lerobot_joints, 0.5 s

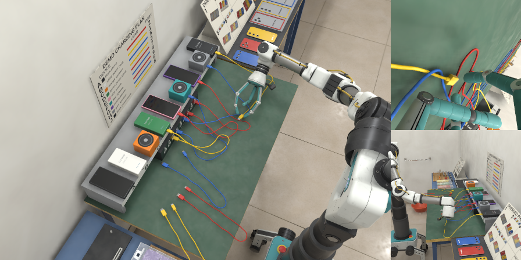R joints 21 50 -8 63 105 -98 -99, 481 -403 20, 5 84 -54, 3 54 84, 50, tips 0 53 154, 17 10 199, -18 10 200. Torso joints 434. Base. Camera 223 572 1385, 25 -49 -83, -90 -44 -1
{"j1.pos": 21.0, "j2.pos": 49.6, "j3.pos": -8.4, "j4.pos": 63.3, "j5.pos": 105.3, "j6.pos": -97.7, "j7.pos": -99.1, "grip.pos": 28, "thumb_x.pos": 0.0, "thumb_y.pos": 53.5, "thumb_z.pos": 154.0, "index_x.pos": 17.3, "index_y.pos": 9.7, "index_z.pos": 199.4, "middle_x.pos": -17.8, "middle_y.pos": 10.2, "middle_z.pos": 199.6, "t1.pos": 434.3, "forward.pos": 0.0, "left.pos": 0.0, "turn_left.pos": 0.0}

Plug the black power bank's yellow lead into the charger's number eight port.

{"j1.pos": 20.4, "j2.pos": 48.6, "j3.pos": -8.5, "j4.pos": 62.4, "j5.pos": 104.4, "j6.pos": -96.1, "j7.pos": -99.7, "grip.pos": 28, "thumb_x.pos": 0.0, "thumb_y.pos": 53.5, "thumb_z.pos": 154.0, "index_x.pos": 17.8, "index_y.pos": 9.8, "index_z.pos": 199.1, "middle_x.pos": -17.2, "middle_y.pos": 10.0, "middle_z.pos": 199.3, "t1.pos": 434.3, "forward.pos": 0.2, "left.pos": -0.1, "turn_left.pos": 0.0}
